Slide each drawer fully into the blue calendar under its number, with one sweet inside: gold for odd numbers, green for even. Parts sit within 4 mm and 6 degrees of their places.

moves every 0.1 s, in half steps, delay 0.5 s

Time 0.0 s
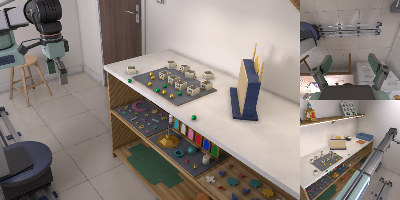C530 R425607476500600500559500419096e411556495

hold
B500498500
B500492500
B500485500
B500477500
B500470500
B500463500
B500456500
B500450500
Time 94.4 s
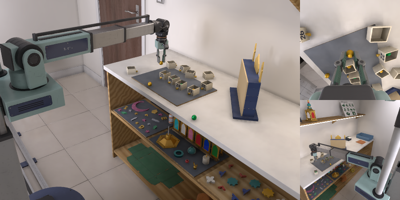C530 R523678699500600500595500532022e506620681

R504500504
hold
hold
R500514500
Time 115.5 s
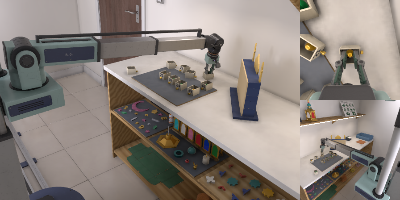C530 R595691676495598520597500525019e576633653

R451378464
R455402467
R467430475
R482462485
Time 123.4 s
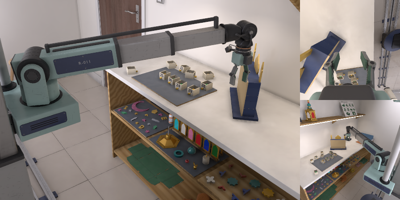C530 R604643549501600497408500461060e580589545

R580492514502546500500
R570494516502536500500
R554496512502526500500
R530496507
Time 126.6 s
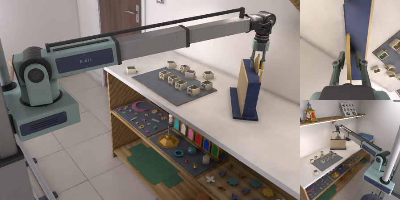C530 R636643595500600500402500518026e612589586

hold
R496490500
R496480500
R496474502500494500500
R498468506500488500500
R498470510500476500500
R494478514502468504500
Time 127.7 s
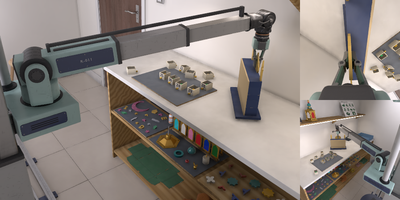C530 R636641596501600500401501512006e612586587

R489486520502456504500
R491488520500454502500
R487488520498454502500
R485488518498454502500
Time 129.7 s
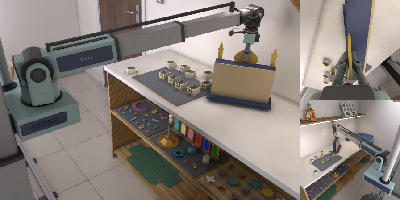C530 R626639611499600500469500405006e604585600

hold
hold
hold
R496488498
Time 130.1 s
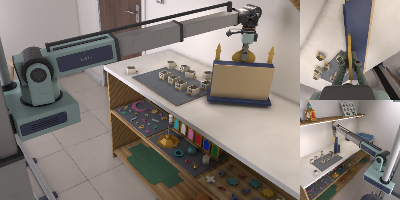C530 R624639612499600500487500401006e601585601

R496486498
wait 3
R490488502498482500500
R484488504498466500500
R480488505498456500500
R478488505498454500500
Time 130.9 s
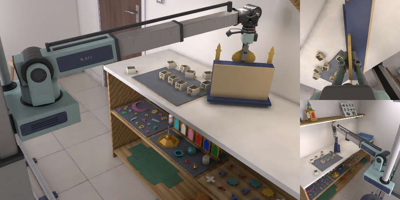C530 R624639612499600500486500401006e601585601

R478490503498454500500
R478488503498454500500
R480488503498454500500
R480488501498454500500
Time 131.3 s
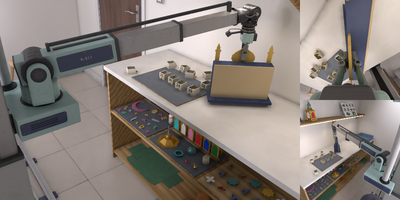C530 R623639612500600500495500400006e600585602

R480490501498454500500
R480488499498454498500
R480488497498454498500
R482488497498454498500
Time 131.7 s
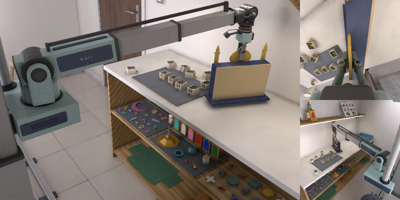C530 R620639613500600500524500403006e597585602

R482488495498454498500
R482490495498454498500
R482488495498454498500
R484488496498456498500
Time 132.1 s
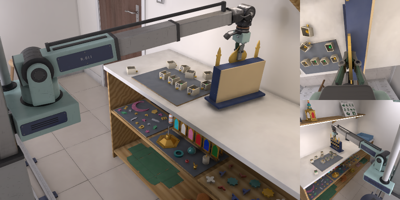C530 R616639613499600500553500415006e593585602

R486488494498460498500
R488490494498464498500
R492498494498474498500
R494506496498482498500
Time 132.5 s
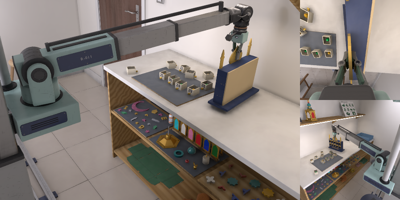C530 R613639613500600500575500434006e590585602

R496512498
R498512500500496498500
R498504500
R498506500502498500540
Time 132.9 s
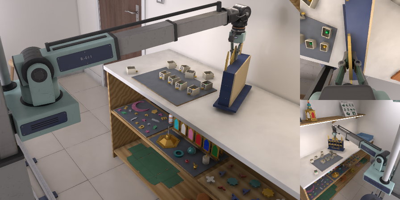C530 R611639612500600500589500454006e589585601

R498502500500498500540
R498502498500498500540
R502502498500500498540
R500504500500500500529
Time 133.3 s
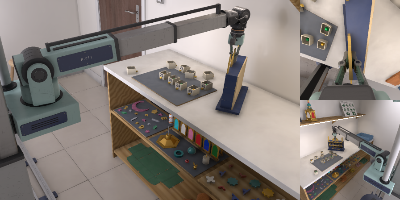C530 R611642612500600499591500460006e588588601

hold
hold
hold
hold
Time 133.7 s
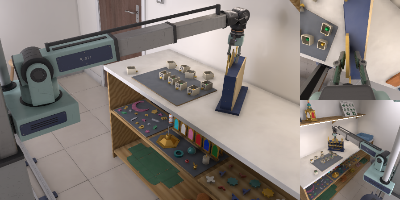C530 R611643612500600500592500460039e589588601

hold
hold
hold
R502502500
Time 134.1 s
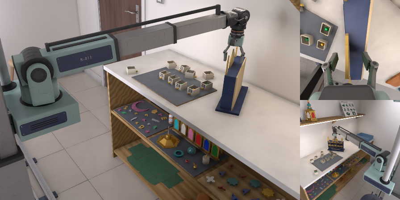C530 R611643612500600500592500460068e588589601

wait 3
R494488490
R489474474
R476448449
R462428435502502498500
R440414444506510496500
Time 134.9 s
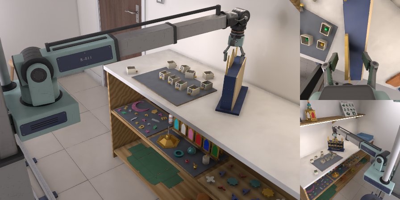C530 R611643612500600500592500460068e589589601

R421416470512518492496
R410440511518526491500
R409478545522532487500
R424530566522534487500
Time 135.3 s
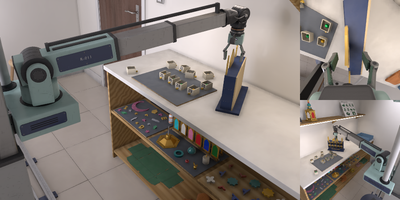C530 R609638606500600500592500460068e587586597

R442574572522532487500
R460604571518528487500
R472616565516524486500
R478622561514522486500
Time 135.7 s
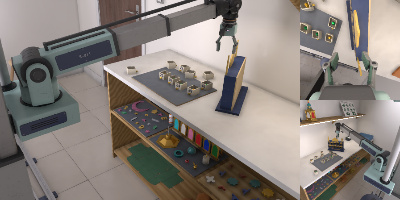C530 R595625603505600508587500450064e573574588

R482624557512520488500
R484626556512518488500
R486626554510518488500
R488626550510518488500
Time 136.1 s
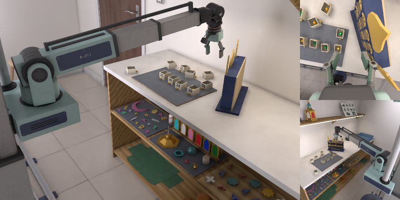C530 R585638615516597518576500435064e556583592

R491620548510516488500
R493598538508512492500
R493570528504508494500
R496538516502506496500
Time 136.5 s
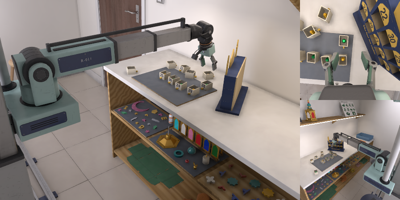C530 R582659625525594523568500426064e548604598

R498516506
hold
hold
R500514500
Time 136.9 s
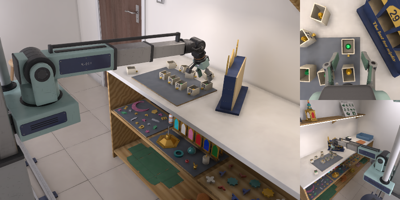C530 R581680633533591525560500420064e541626605

R500528500
R500542500
R500546500
R500542500
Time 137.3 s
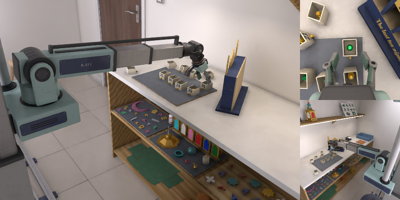C530 R580682634534591525559500419064e540628606

R500534500
R500520500
R500512500
hold
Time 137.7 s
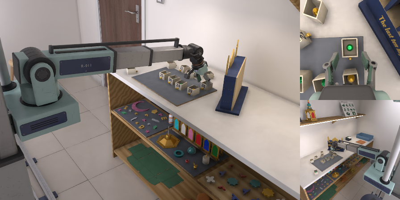C530 R580688634534591525559500419064e540633606

hold
R500500500500500500476
hold
hold
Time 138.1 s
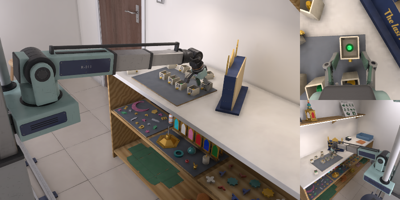C530 R580692634534591525559500419064e540637606

hold
hold
hold
R500486500500500500493
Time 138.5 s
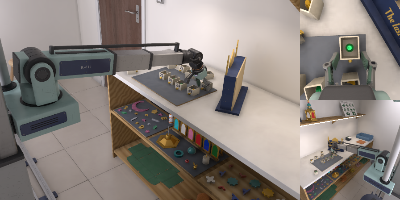C530 R581693634534591525559500419049e540637606

R500466498500500500504
R498436492500508500500
R498414486500516500500
R497418478500528500500
R495438474500538500500
R495458470500542500500
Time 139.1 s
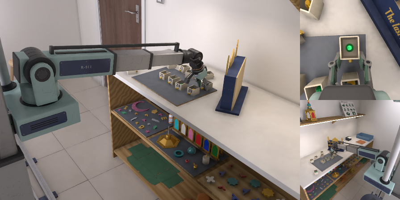C530 R581692634534591525559500419046e540635606

R495468468500544500500
R495472466500544500500
R495474466500546500500
R493476466500546500500
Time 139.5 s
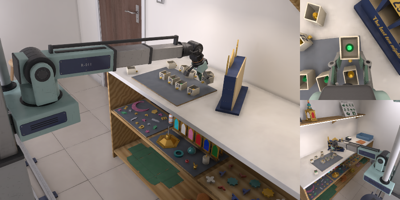C530 R580680632536591522552500415046e539626605

R495476466500546500500
R493474466500544500500
R495474466500544500500
R493474466500544500500
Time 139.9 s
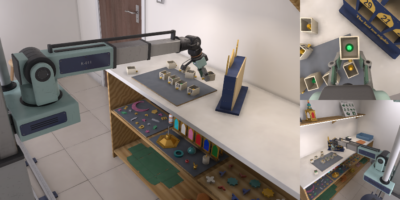C530 R579673626540591512529500404046e536620605

R493476466498546500500
R493476468498544500500
R495476470500542500500
R497480476500534500500
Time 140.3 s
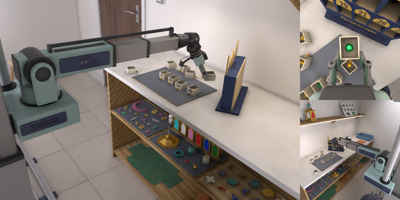C530 R578669620542591501502500400046e534617605

R497486482500524500500
R498494490
hold
hold
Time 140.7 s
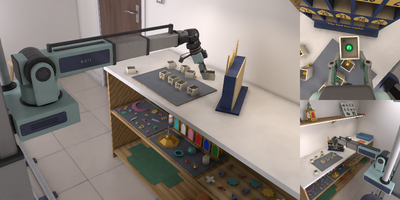C530 R577665615541591490475500403046e533613606

R500500500
hold
hold
R506494514
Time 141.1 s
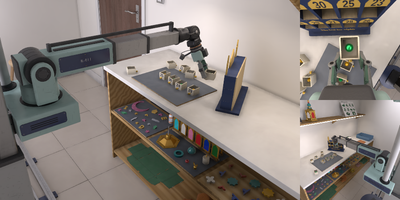C530 R576662611539591483460500408046e534610606

R515488532
R528476563
R539466587
R547460605
R547460607
R539466589
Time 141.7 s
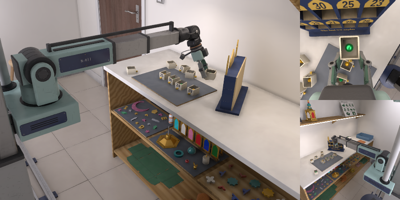C530 R577661613539591483460500408046e535610608

R528476563
R515486534
hold
hold
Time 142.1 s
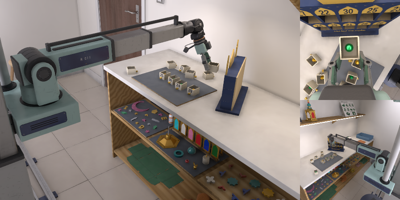C530 R584656627538591483460500409046e541606619

hold
R498510488
R495526472500502500500
R490552446
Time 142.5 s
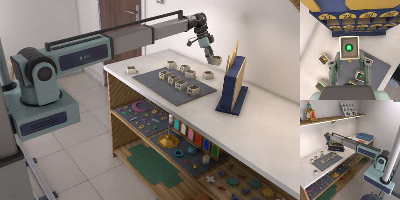C530 R588652637538591483460500408046e547602631

R484572423
R479586409
R479590403
R483592401
R489586406
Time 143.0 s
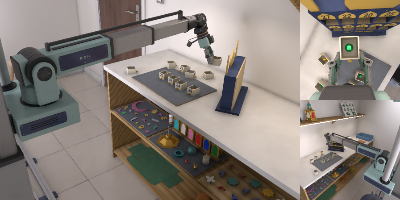C530 R588654635538591483459500409046e546605628

R506562426
R520534449
R521512475
R512504488
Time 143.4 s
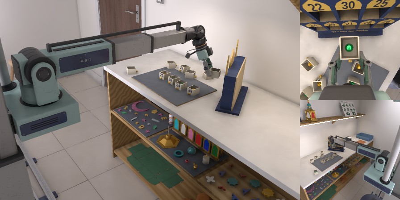C530 R585667621538591483459500409046e543615617

hold
hold
R508500496
R518500493
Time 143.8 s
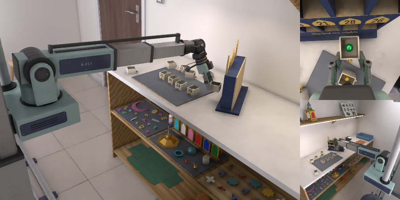C530 R585679608538591483459500409046e542625604

R528500489
R536500485
R539500483
R539500483
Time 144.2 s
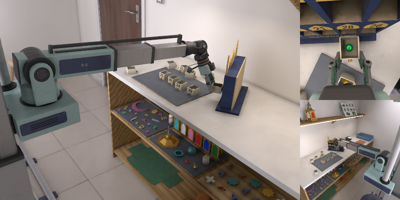C530 R587679606538591483459500409046e544626603

R530500485
R524498489
hold
R508500496500500500510
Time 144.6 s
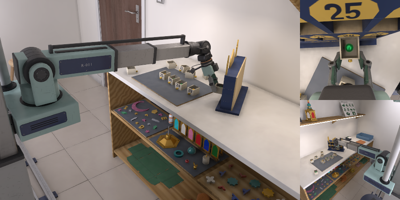C530 R592679604538591483459500409046e548626602

R502500498500500500507
hold
R500500500
hold
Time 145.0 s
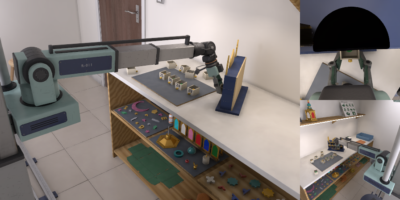C530 R597679602538591483459500409046e553626599

R492498504
R484498508
R474496511
R470496513
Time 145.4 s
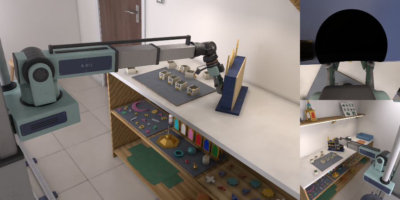C530 R597679602538591483459500409053e554626599

R476496511
hold
R494500504
hold
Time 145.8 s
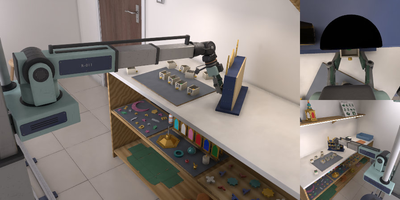C530 R596679602538591483459500409053e553625600

R498500500500500500467
hold
hold
hold
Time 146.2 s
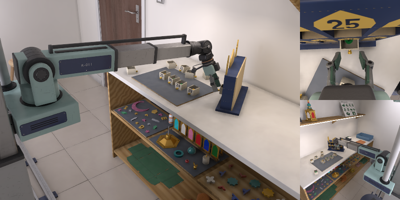C530 R592679604538591483459500409053e549625601

hold
hold
R506500498
R516500492
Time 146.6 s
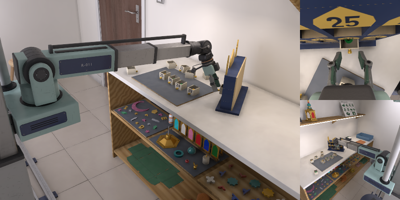C530 R592679604538591483459500409028e549625601

R526500489
R534500485
R532500487
R524500489
R514500492
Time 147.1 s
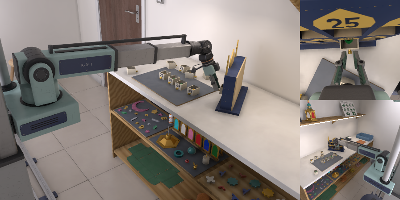C530 R592679604538591483459500409020e549625601

hold
hold
R502500500
hold
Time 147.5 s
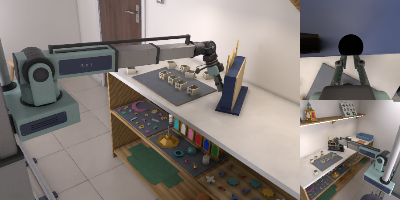C530 R598679601538591483459500409020e555625599

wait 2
R486500508
R467500517500496500500
R437500536500488500500
R414502553500480500500
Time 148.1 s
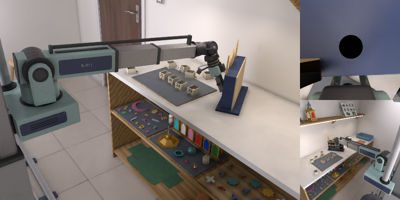C530 R599679601538591483459500409020e555625599

R402504569500468500500
R402506577500460500540
R404506579500454500540
R406506579500452500540
R405506581500452500540
